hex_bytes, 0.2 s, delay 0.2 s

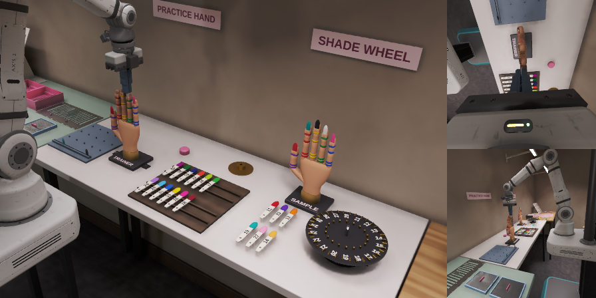R -283 490 1248, 1 100 0, 58 0 82, 1. Base. Camera 1558, 2 49 87, 100 -4 0

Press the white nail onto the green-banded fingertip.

800800800800800800DEE800800800
